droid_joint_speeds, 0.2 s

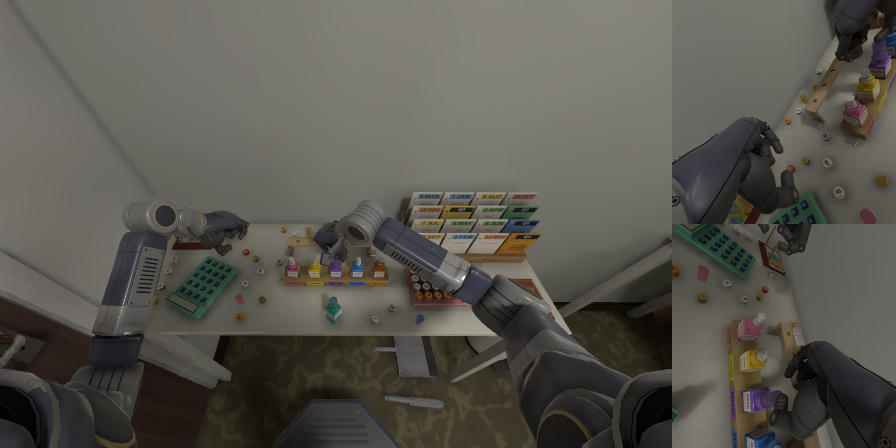R joints 21 52 -74 85 42 -68 5, 515 11 114, 3 -13 -99, 64 76 -8, 13, tips 17 27 105, 17 67 108, 7 43 74, -10 40 66, -21 39 60. L joints 58 40 -52 93 50 -82 -24, 520 278 154, 0 0 -100, -87 49 0, 14, tips 17 -26 106, 17 -68 108, 7 -43 74, -10 -40 65, -22 -39 59. Torso joints 635. Base. Head 0 48. Camera 111 1 694, 67 0 -74, 0 -100 0

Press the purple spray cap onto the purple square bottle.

[-0.10, 0.03, -0.01, -0.13, 0.00, -0.10, 0.03, 0.85, 0.000, 0.000, 0.000, 0.000, 0.000, 0.000, 0.000, 0.000, 0.000, 0.000, 0.000, 0.000, 0.000, 0.000, 0.000, -0.01, 0.01, 0.00, -0.02, 0.00, 0.01, 0.00, 0.85, 0.000, 0.000, 0.000, 0.000, 0.000, 0.000, 0.000, 0.000, 0.000, 0.000, 0.000, 0.000, 0.000, 0.000, 0.000, -0.001, 0.000, 0.000, 0.00, 0.00, 0.00]
